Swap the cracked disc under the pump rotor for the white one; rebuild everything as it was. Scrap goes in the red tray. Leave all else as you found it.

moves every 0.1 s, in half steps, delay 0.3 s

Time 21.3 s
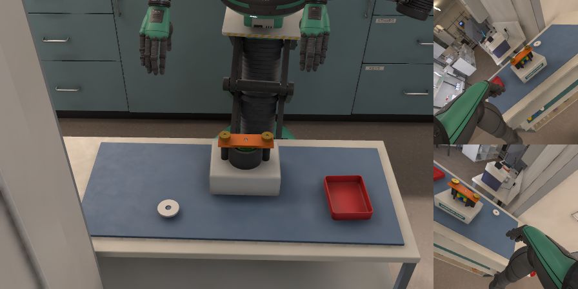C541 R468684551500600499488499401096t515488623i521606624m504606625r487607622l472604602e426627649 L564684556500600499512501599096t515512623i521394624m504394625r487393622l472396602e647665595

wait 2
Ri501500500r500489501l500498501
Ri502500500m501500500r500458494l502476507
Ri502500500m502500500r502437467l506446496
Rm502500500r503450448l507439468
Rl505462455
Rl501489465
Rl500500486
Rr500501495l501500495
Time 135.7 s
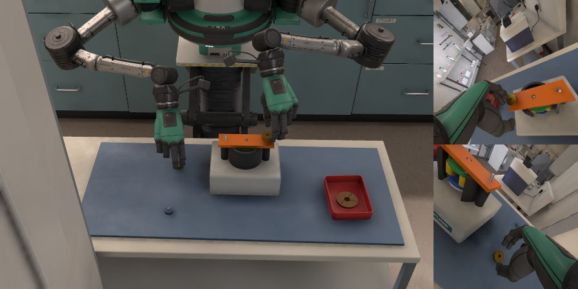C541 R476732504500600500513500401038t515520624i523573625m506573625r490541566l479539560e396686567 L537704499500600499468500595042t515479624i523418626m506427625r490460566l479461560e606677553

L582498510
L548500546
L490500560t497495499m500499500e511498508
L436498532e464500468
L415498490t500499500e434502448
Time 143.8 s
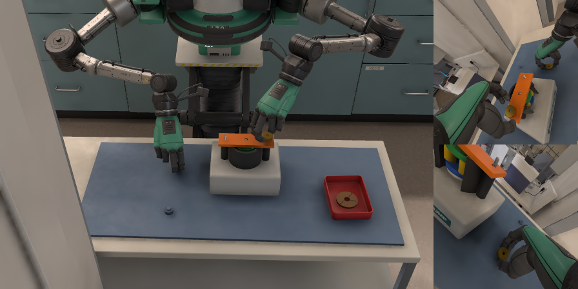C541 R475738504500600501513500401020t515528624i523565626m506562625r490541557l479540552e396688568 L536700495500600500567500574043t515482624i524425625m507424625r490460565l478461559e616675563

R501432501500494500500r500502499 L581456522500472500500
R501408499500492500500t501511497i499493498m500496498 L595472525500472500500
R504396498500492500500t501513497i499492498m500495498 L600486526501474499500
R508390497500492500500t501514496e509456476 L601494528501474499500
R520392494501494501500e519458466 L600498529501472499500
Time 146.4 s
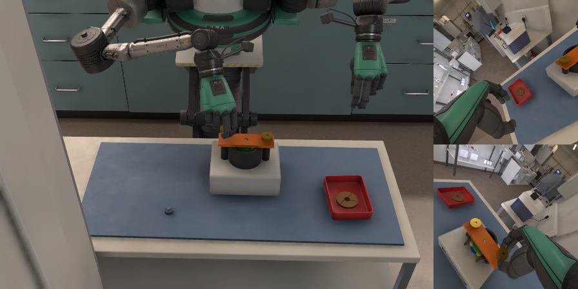C541 R508700495500600501530500405020t515528624i524564625m506562625r490544556l478542551e422674544 L591686510500600500503500600043t515482624i524425625m507424625r490460566l478461559e633659607

R499510501
R499510501
R500512500
R500510500
hold
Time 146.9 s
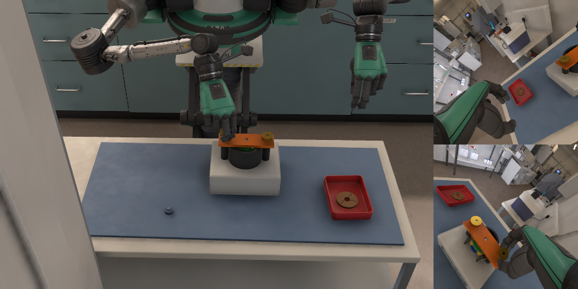C541 R507703495500600501530501405020t515528624i524564625m506562625r490544556l478542551e421675545 L591686510500600500503500600043t515482624i524425625m507424625r490460566l478461559e633659607

R500498500t502511497i499494498
hold
hold
hold
hold
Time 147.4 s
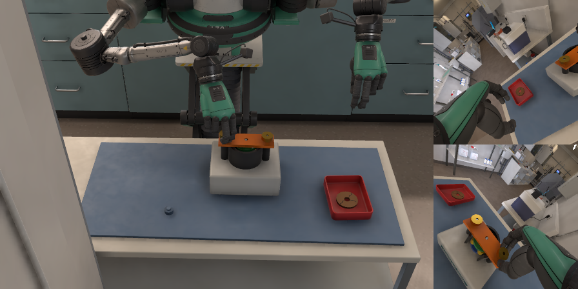C541 R507704495500600500530500405020t515528624i523564625m506562625r490544556l478542551e421676545 L591686510500600500503500600043t515482624i524425625m507424625r490460566l478461559e633659607

hold
R501500501t501507498i500496499m500498499
Rt500501500i500499500m500499500
Rt500499500i500501500m500501500
Rt500499500i500502500m500502500
Rt500498500i500502500m500503500
Rt500498500i500503500m500503500
Rt500494500i500506500m500509500r500498502l500499502
Rt500495500r500499503l500499503
Ri500504500r500498507l501498505
Rr500500504l501499503
R504498510r500499502l501498504
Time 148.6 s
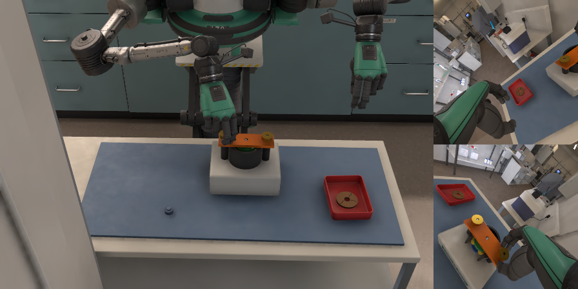C541 R507704495500600501530500405033t515523624i524570625m507570625r490542557l478542552e421676545 L591686510500600500503500600043t515482624i524425625m507424625r490460566l478461559e633659607

R519496532r500500502
R511496538l501499503
R462498514r500500502l500500502
R439500480r500500502
R466500448m499489498
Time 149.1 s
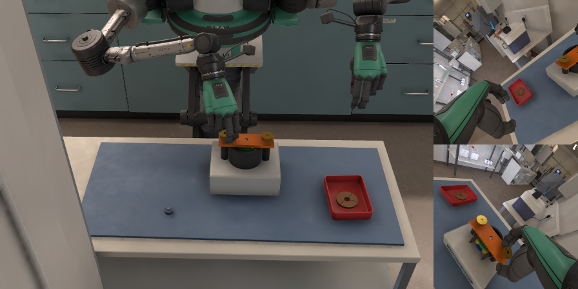C541 R510704499500600500530500405040t515520624i524573625m507577626r490541563l479539558e422676545 L591686510500600500503500600043t515482624i524425625m507424625r490460566l478461559e633659607

R520500447i498492499m499496499r500499501
R570500479i499497500m500499500r500499501
R575500520i500499500m500501500e555492478
R534498554t506505500i500501500e507496496
R473498554t504506500m500501500
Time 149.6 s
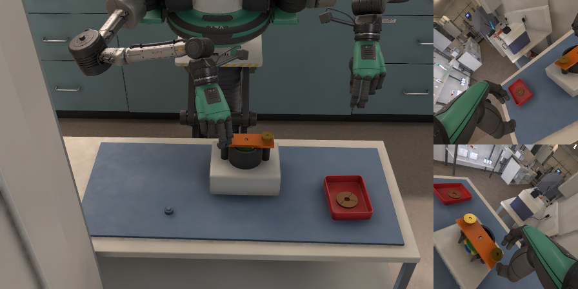C541 R506704491500600501530501405038t513519624i524573625m506572625r490541565l478539559e421676545 L590686510500600500503500600043t515482624i524425625m507424625r490460566l478461559e633659607

R424500521t501502500
R422500480
R465504447t500499500m498490498
R521502446i498492499
R573498479i500497500m500499500
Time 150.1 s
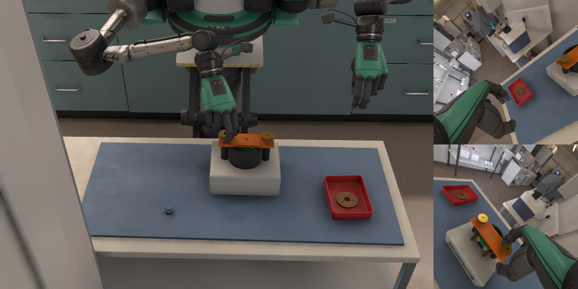C541 R506703499501600500531499405044t515521624i525580626m507579626r490540566l478539559e420677545 L591686510499600500503500600043t515482624i524425625m507424625r490460566l478461559e633659607

R575498520i500499500m500501500e555492478
R532498556t506506500e507496498
R471500556t503506500i500501500
R424500521t500502500
R423500479m500499500
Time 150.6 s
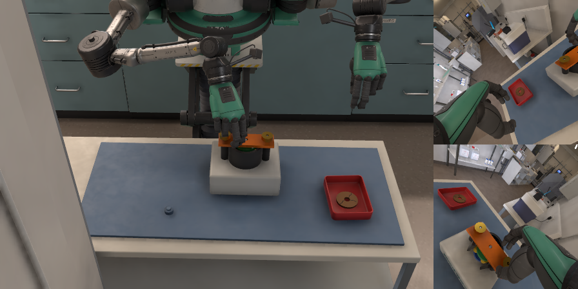C541 R514704495500600501530501405040t514518624i524573625m506573625r490540566l478539559e427676543 L591686510500600500504500600043t515482624i524425625m507424625r490460566l478461559e633659606

R465502447m499490499
R521502446t500499500i498492500
R572500480m500499500
R574500521i500499500e555492478
R534498554t506505500m500501500
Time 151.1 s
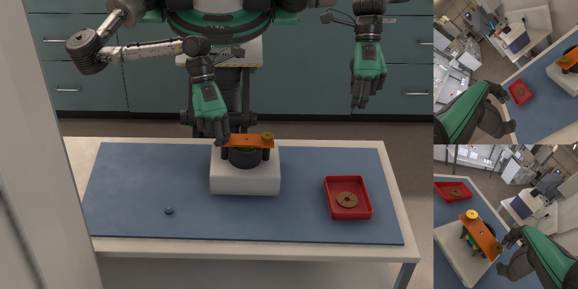C541 R503704493501600501530500405038t515521624i524575625m506573625r490540566l478539559e418677547 L590686510500600500503500600043t515482624i524425625m507424625r490460566l478461559e633659607

R473498554t504505500
R426500523t501502500
R422500480
R463502446m498490498
R521502446i498492499
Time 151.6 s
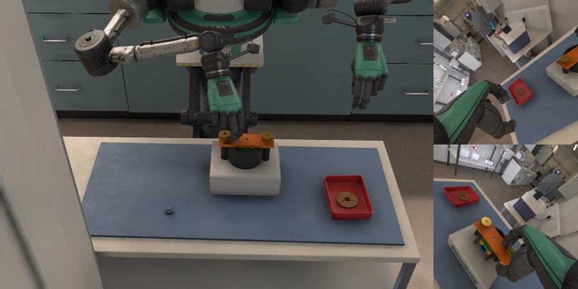C541 R510704500500600500531500405041t516520624i524573625m507580626r490540566l478539559e424676544 L591686510499600500503500600043t515482624i524425625m507424625r490460566l478461559e633659607

R573498479m500499500e566490469
R577500521i500499500
R534498554i500501500
R473498554t504506500
R424500521t501501500
